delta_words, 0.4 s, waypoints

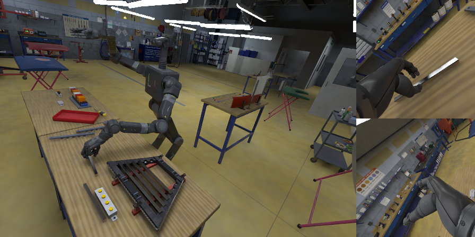R -698 57 1297, -45 11 -88, -89 1 46, 96, tips 15 -12 123, 21 106 124, 4 106 125, -13 107 122, -28 104 102. L -413 690 788, -10 99 -7, 82 12 56, 25, tips 14 -27 124, 23 -67 125, 7 -67 125, -10 -40 66, -21 -39 60. Base. Camera 1587, 7 43 90, 99 -15 0

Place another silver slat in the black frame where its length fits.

R right 0 tipaway 0 L right 1 down 28 tipaway 0 open 1t500500500i500500500m500500500r499500500l501500500 B500500500
